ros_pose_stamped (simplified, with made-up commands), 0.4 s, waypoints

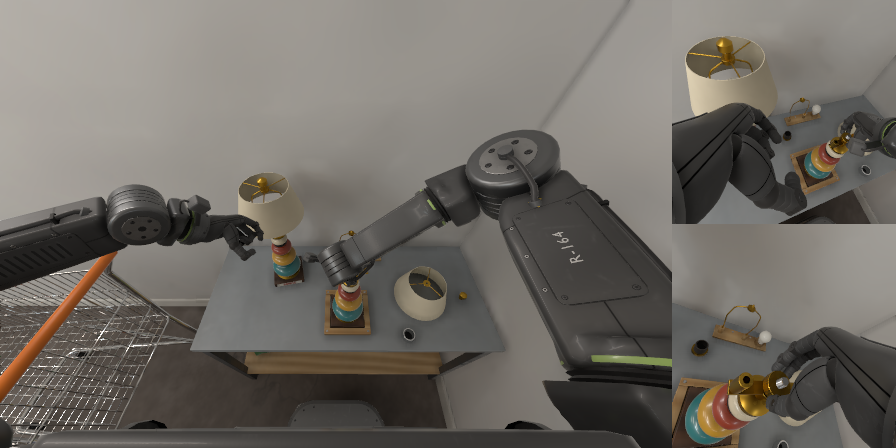R 453 -38 315, 0 1 -100, 88 -47 0, 24, tips 10 21 105, 21 56 106, 6 58 106, -9 34 53, -18 33 48. L 412 164 472, -25 -64 -72, -95 3 31, 23, tips 13 -15 91, 14 -64 91, 5 -37 63, -8 -33 55, -18 -33 50. Base. Head 0 48. Camera 134 3 856, 67 0 -74, 0 -100 0
right_pose: {position: {x: 0.4530, y: -0.0382, z: 0.3147}, orientation: {x: -0.858, y: -0.513, z: -0.002, w: 0.003}}
right_gripper: {position: 0.0239}
right_thumb: {thumb_x: 0.0100, thumb_y: 0.0206, thumb_z: 0.1045}
right_index: {index_x: 0.0213, index_y: 0.0559, index_z: 0.1063}
right_middle: {middle_x: 0.0056, middle_y: 0.0582, middle_z: 0.1055}
right_ring: {ring_x: -0.0087, ring_y: 0.0338, ring_z: 0.0533}
right_little: {little_x: -0.0181, little_y: 0.0331, little_z: 0.0481}
left_pose: {position: {x: 0.4115, y: 0.1639, z: 0.4721}, orientation: {x: 0.684, y: -0.627, z: 0.133, w: 0.348}}
left_gripper: {position: 0.0233}
left_thumb: {thumb_x: 0.0133, thumb_y: -0.0145, thumb_z: 0.0907}
left_index: {index_x: 0.0137, index_y: -0.0641, index_z: 0.0913}
left_middle: {middle_x: 0.0050, middle_y: -0.0367, middle_z: 0.0629}
left_ring: {ring_x: -0.0081, ring_y: -0.0334, ring_z: 0.0551}
left_little: {little_x: -0.0175, little_y: -0.0325, little_z: 0.0498}
base: {forward: 0.0000, left: 0.0000, turn_left: 0.000}
head: {pan: 0.001, tilt: 0.836}

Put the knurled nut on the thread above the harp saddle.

right_pose: {position: {x: 0.4527, y: -0.0385, z: 0.3149}, orientation: {x: -0.584, y: -0.812, z: 0.001, w: 0.002}}
right_gripper: {position: 0.0311}
right_thumb: {thumb_x: 0.0110, thumb_y: 0.0166, thumb_z: 0.1046}
right_index: {index_x: 0.0212, index_y: 0.0593, index_z: 0.1063}
right_middle: {middle_x: 0.0056, middle_y: 0.0604, middle_z: 0.1055}
right_ring: {ring_x: -0.0087, ring_y: 0.0340, ring_z: 0.0539}
right_little: {little_x: -0.0180, little_y: 0.0331, little_z: 0.0487}
left_pose: {position: {x: 0.4110, y: 0.1630, z: 0.4720}, orientation: {x: 0.684, y: -0.628, z: 0.133, w: 0.347}}
left_gripper: {position: 0.0239}
left_thumb: {thumb_x: 0.0132, thumb_y: -0.0146, thumb_z: 0.0908}
left_middle: {middle_x: 0.0050, middle_y: -0.0367, middle_z: 0.0628}
left_ring: {ring_x: -0.0081, ring_y: -0.0335, ring_z: 0.0551}
left_little: {little_x: -0.0176, little_y: -0.0329, little_z: 0.0495}
base: {forward: 0.0000, left: 0.0002, turn_left: 0.000}
